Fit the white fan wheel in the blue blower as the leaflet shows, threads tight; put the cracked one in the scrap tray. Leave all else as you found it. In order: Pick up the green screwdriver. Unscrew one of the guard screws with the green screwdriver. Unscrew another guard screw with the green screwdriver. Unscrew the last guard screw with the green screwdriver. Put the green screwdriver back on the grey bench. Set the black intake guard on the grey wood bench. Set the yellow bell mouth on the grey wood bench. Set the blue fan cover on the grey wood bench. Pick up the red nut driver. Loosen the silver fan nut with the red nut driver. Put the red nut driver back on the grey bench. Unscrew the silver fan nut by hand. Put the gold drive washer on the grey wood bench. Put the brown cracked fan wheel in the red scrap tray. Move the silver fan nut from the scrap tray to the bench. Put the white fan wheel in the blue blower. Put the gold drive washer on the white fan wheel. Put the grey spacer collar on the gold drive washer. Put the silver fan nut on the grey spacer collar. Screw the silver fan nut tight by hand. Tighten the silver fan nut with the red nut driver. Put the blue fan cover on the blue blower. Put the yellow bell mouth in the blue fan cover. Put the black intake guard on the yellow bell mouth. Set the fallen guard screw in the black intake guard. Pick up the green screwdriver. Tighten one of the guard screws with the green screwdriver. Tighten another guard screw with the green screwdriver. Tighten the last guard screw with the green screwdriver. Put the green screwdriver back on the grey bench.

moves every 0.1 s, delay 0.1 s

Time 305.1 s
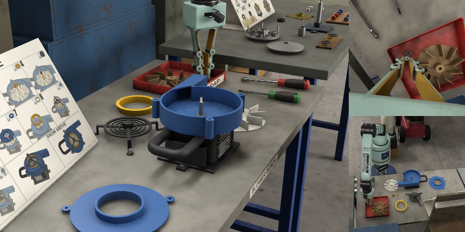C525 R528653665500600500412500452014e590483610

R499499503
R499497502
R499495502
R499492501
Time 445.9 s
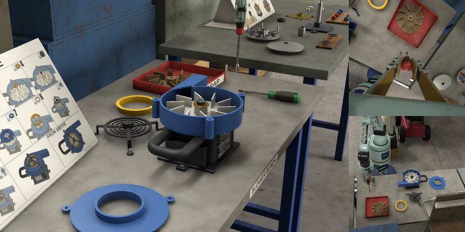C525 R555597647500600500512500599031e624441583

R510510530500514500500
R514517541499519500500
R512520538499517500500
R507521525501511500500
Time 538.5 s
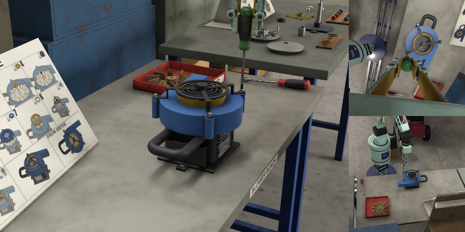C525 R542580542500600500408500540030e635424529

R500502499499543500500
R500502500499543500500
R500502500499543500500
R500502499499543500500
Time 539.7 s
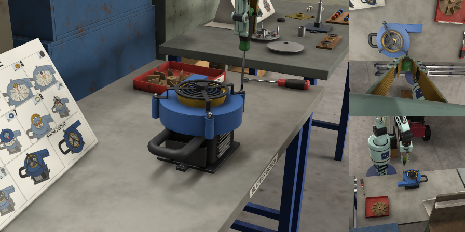C525 R542580541500600501564499577030e635424529

R500502500499543501500
R500502500500543500500
R500502500500543500500
R500502500500543500500
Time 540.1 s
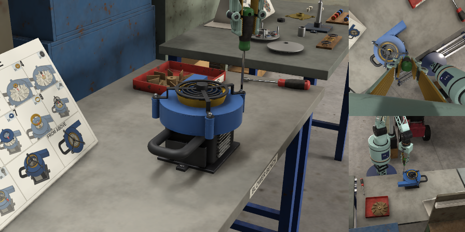C525 R542580542500600500597500525030e635424529

R500502500500543500500
R500502500500543500500
R500502501500543500500
R501502500500543501500
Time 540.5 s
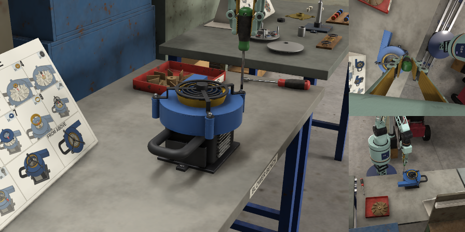C525 R542581542500600500593500464030e634424529

R501502500500543500500
R501502500500544500500
R500502500500543500500
R501502500500543500500
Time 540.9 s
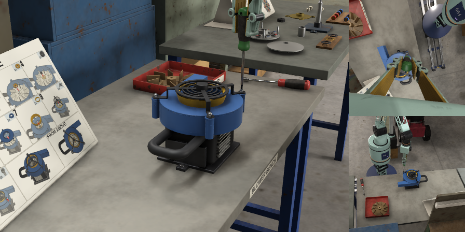C525 R542581542500600500554500416030e635424530

R500502500500537500500
R501502500500521500500
hold
hold
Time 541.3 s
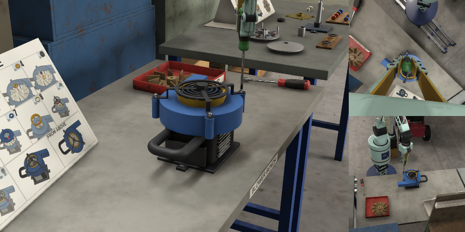C525 R542581542500600500509500400030e635424530

R500502500
R500500500
R500495500
R500492500500494500500
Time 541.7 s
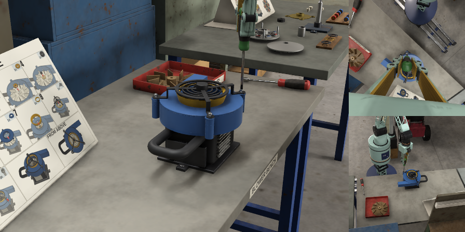C525 R542581542500600500508500400030e635424529

R500493500500478500500
R500498500500464500500
R500500500500459500500
R500500500500459500500
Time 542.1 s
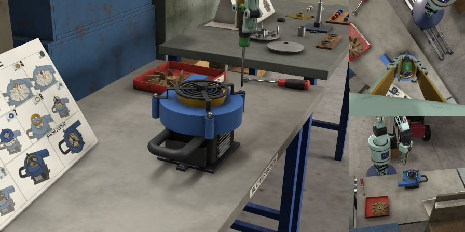C525 R542578542500600500536500407030e636423529

R499500500500459500500
R499500500500458499500
R500500500500458499500
R500500500500458500500
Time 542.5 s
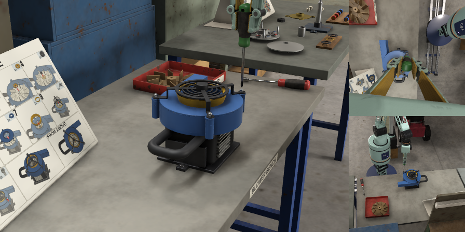C525 R542578542500600500583500444030e636423529

R500499499500458500500
R500499499500459500500
R500500500500459500500
R500500500500458500500
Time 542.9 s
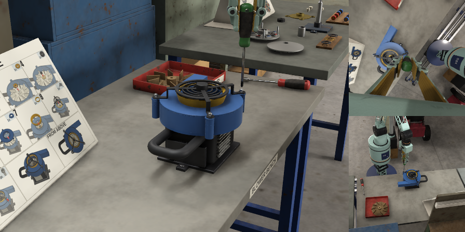C525 R542578542500600500600500502030e636423529

R500500500500457500500
R500500499500458500500
R500500500500459500500
R500500500500458500500
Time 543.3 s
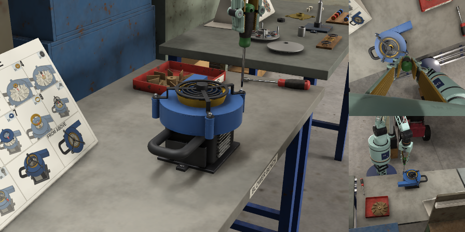C525 R542578542500600500581500559030e636423529

R501499500500458500500
R501499500500458500500
R500500500500458500500
R500500500500458500500
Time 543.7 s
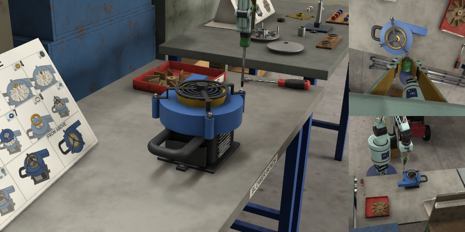C525 R542578541500600500532500595030e636423529

R500500500500458500500
R501499500500458500500
R500500500500458500500
R500500500500458500500
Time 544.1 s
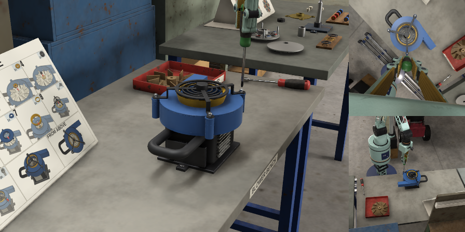C525 R542578542500600500471500596030e636423529

R500500500500458500500
R501500500500458500500
R501500500500458500500
R500500500500458500500
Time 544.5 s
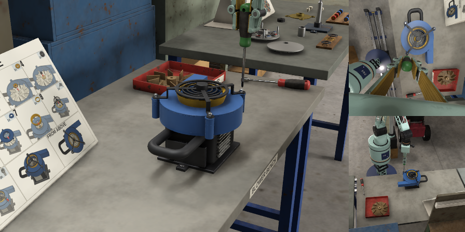C525 R542578541500600500421500562030e636423529

R500501501500458500500
R500504501500458500500
R500508500500458500500
R500508500500473500500
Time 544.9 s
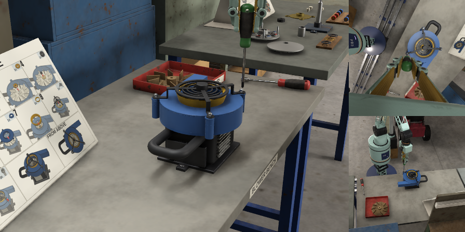C525 R542579542500600500400500505030e636423529

R500505500500505500500
R500505500500532500500
R500505500500542500500
R501505500500543500500
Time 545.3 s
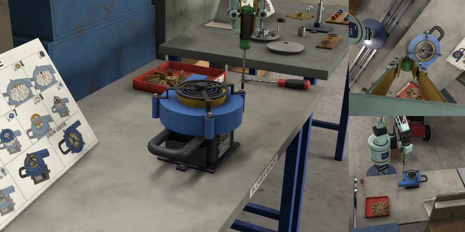C525 R542580542500600500400500502030e635424530

R501505500500543500500
R500505499500544500500
R500505499500544499500
R500505500500544499500
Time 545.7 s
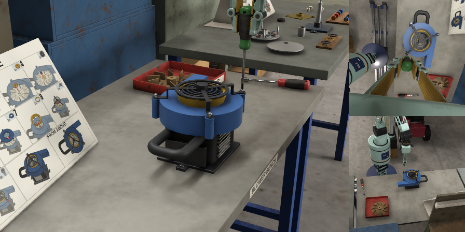C525 R542580542500600500420500560030e636424529

R500505500500543500500
R501505500500543500500
R500505500500543500500
R500505500500543499500
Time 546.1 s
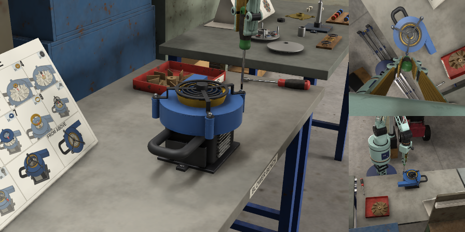C525 R542580541499600500469500595030e635424529

R500505500500543499500
R501505500500544500500
R501505500500544500500
R500505500500543499500
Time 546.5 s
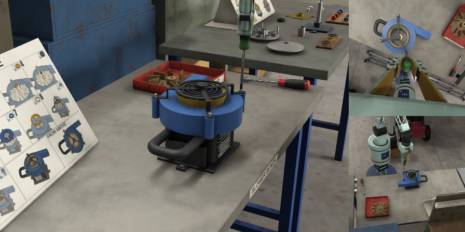C525 R542580542499600500530500596030e635424529

R500505500500543499500
R500505500500543500500
R501505500500543500500
R500505500499543500500
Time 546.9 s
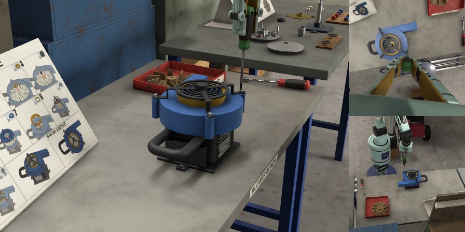C525 R542580542499600500579500561030e635424529

R500505500499544500500
R501505500500544500500
R500505500500543500500
R500505500499543500500
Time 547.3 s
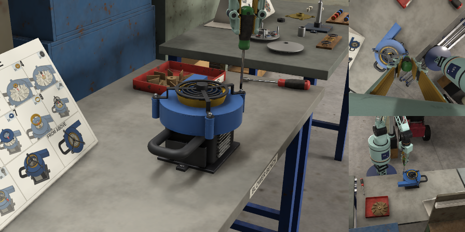C525 R542580542500600501600500504030e635424529

R501505501499543500500
R501505500499544500500
R501505500500544500500
R500505500500543500500
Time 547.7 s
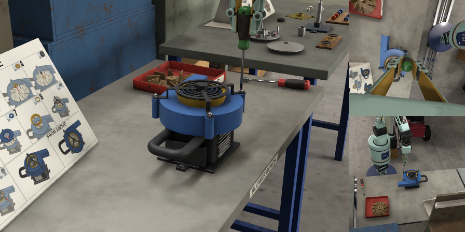C525 R542580542500600500584500446030e635424530

R500505500499543500500
R501505500499543500500
R501505500500544500500
R501505500500534500500
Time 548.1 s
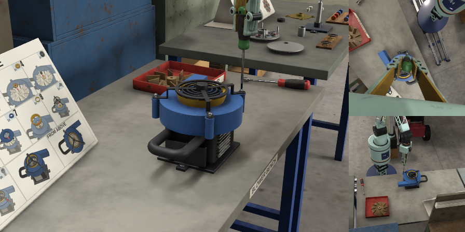C525 R542580542500600500537500407030e635424530

R500505500499518500500
hold
R500505499500501500500
hold
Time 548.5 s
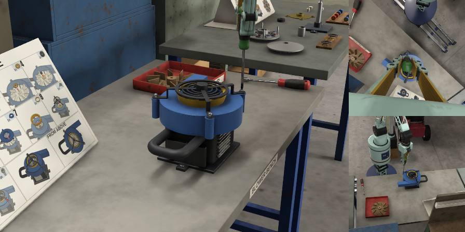C525 R542580542500600500507500400030e635424530

hold
R501500500
R501495499499498500500
R501494499499484500500
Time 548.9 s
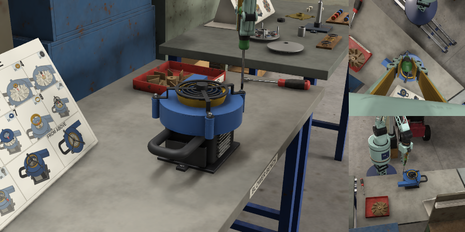C525 R542580542500600501508501400030e635424529

R500496500500468500500
R499500500500459500500
R500500500500457500500
R500500500500458500500
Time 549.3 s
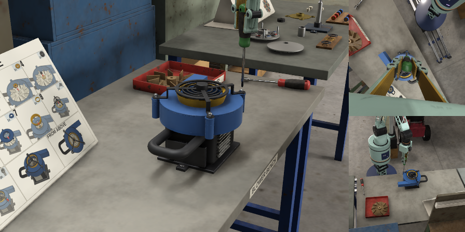C525 R542579542500600500545500411030e636423529

R500500500500459500500
R500500500500458500500
R500500500500458500500
R500499500500458500500
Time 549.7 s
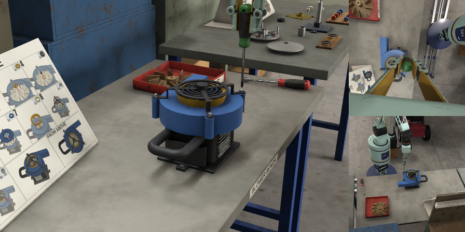C525 R542579542500600500588500453030e636423529

R500500500500458500500
R500500500500458500500
R500500500500458500500
R500500500500458500500
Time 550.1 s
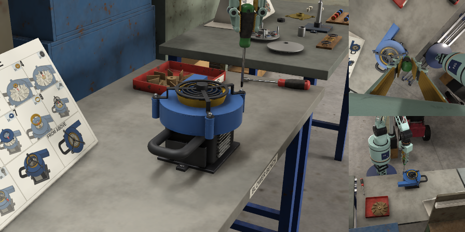C525 R542579542500600500599500512030e636423529

R500500500500458500500
R500500501500458500500
R500499501500458499500
R500499500500458500500
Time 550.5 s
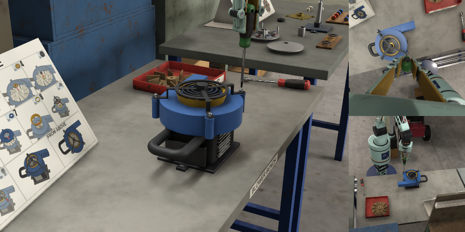C525 R542579542500600500574500567030e636423530

R500500500500458500500
R501500500500458500500
R500500500500458500500
R500500500500458500500
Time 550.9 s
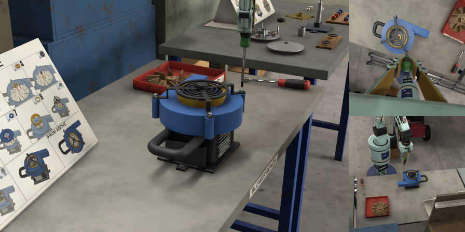C525 R542579542501600500522500598030e636423530

R500500500500458500500
R500500500500458500500
R500499500500458500500
R500499500500458500500
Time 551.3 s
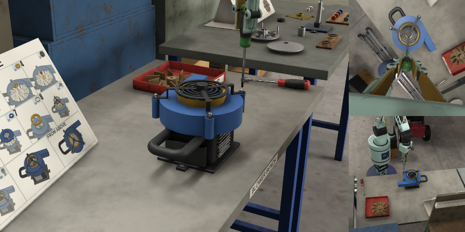C525 R542579542501600500461500592030e636424529

R500500500500458500500
R500500500500458500500
R500500500500458500500
R500500500500458500500
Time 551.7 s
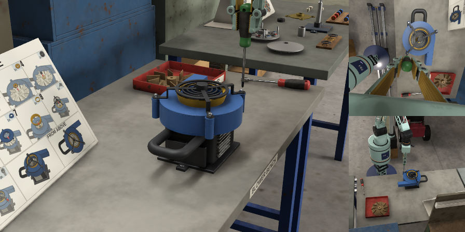C525 R542579542501600500415500553030e636423529

R500504500500458500500
R500507500500458500500
R500508500500466501500
R500505500500496501500
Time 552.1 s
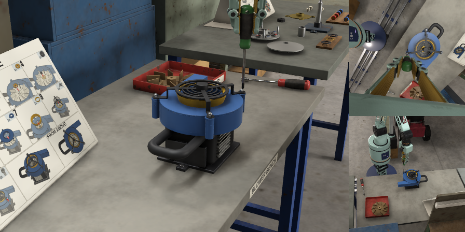C525 R542580542500600501400501494030e635424529

R500505500500525501500
R499505500500540500500
R500505500500543500500
R500505500500544501500
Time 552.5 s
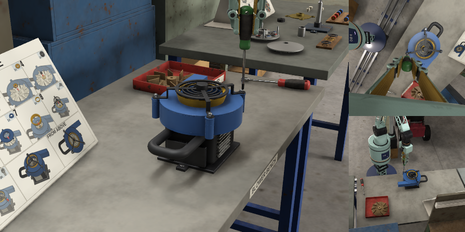C525 R542580542501600501401501513030e635424529

R500505500500543501500
R500505500500544500500
R500505501500544500500
R500505501500543500500
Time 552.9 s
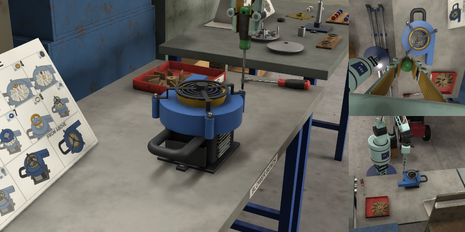C525 R542580542501600500427500568030e635424529

R501505500501543500500
R500505500501543500500
R501505500501544500500
R500505501500544500500
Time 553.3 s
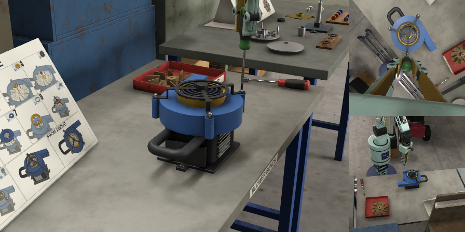C525 R542580542500600500479500598030e635424529

R500505500500544499500
R500505500500543499500
R501505500501543500500
R501505500500543500500
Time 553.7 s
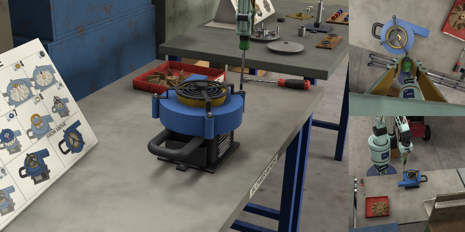C525 R542580542500600500540500592030e635424530

R501505500500543499500
R500505500500543499500
R501505500500543499500
R501505500500544500500
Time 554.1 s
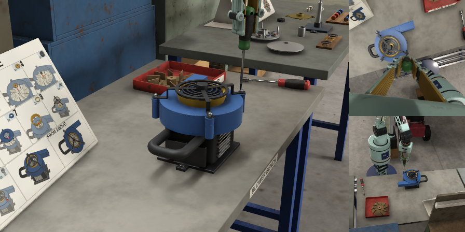C525 R542580542500600500585500552030e635424530

R501505500500544499500
R501505500500544499500
R501505500500543499500
R501505500499543499500
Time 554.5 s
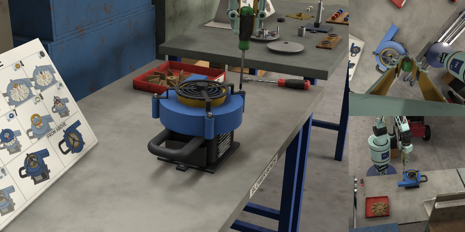C525 R542580542499600500600501493030e635424529

R501505500500543499500
R501505500500543499500
R501505500499544499500
R501505500499544499500
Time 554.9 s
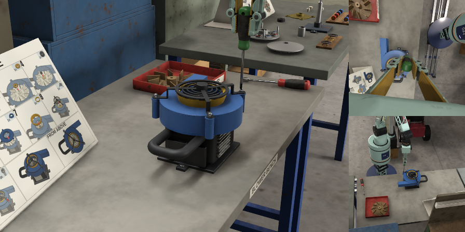C525 R542580542499600501578501437030e635424529

R501505500499543499500
R501505499500543499500
R501505499499538500500
R501505500499523500500
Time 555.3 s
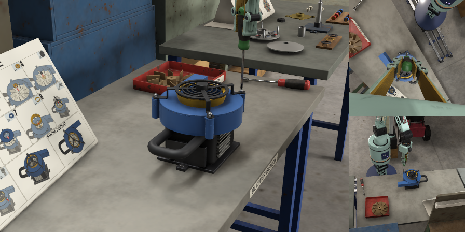C525 R542580542499600501527501404030e635424529

R501505500
R501505500499502499500
hold
hold
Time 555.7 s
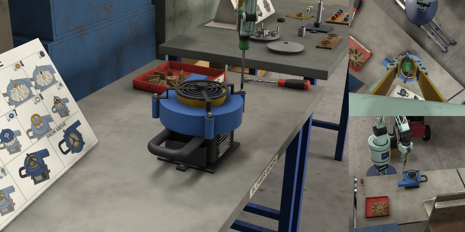C525 R542580542499600501508501400030e635424529

R501500499499501500500
R500495500499498500500
R500494500499484500500
R500496500499467500500
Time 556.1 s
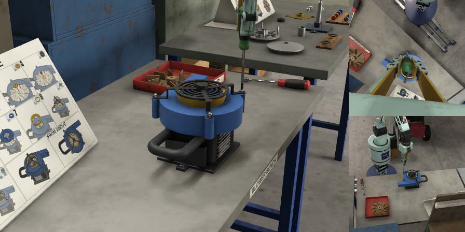C525 R542580542499600500509500400030e636423529

R500500500500459500500
R500500501500458500500
R500500500500458500500
R500500500500458500500
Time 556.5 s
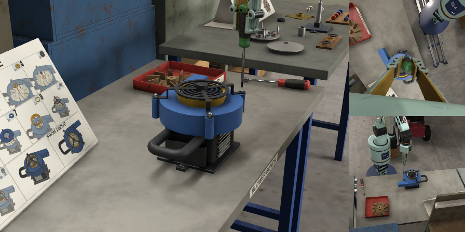C525 R542579542500600499558500419030e636423530

R500500500500458500500
R500500501500458500500
R500500501500459500500
R500500500500458500500
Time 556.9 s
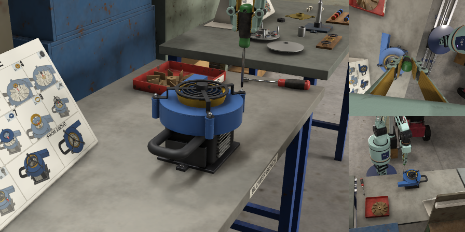C525 R542579542500600499594500467030e636423530

R500499500500458500500
R500499500500458500500
R500500500500458500500
R500500500500458500500
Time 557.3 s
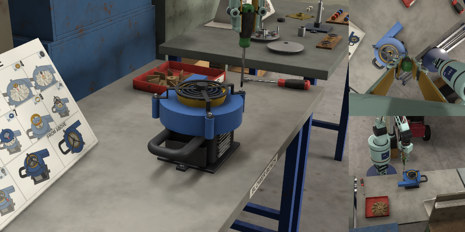C525 R542579542501600499596500528030e636424530

R500500500500459500500
R500500500500458500500
R500500500500458500500
R500500500500458500500
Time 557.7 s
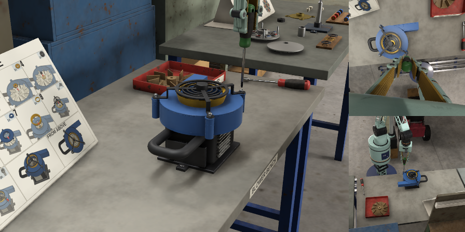C525 R542579542501600500563500578030e635424530

R500499500500458500500
R500500500500458500500
R500500500500458500500
R500500500500458500500
